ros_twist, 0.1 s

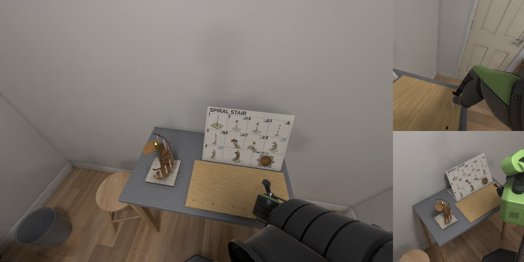R 140 -442 82, 20 -29 -93, -71 -70 7, 0, tips 15 39 124, 16 54 126, 6 43 70, -10 40 62. Base. Head -29 46. Camera 121 -39 757, 61 -33 -72, -48 -88 0

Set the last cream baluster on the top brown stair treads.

twist: {linear: {x: 0.000, y: 0.000, z: 0.000}, angular: {x: 0.00, y: 0.00, z: 0.00}}
gripper: {position: 0.000}
thumb: {thumb_x: 0.000, thumb_y: 0.000, thumb_z: 0.000}
index: {index_x: 0.000, index_y: 0.000, index_z: 0.000}
middle: {middle_x: 0.000, middle_y: 0.000, middle_z: -0.013}
ring: {ring_x: 0.000, ring_y: 0.000, ring_z: -0.013}
cmd_vel: {linear: {x: 0.000, y: 0.000}, angular: {z: 0.00}}
head: {pan: 0.00, tilt: 0.00}
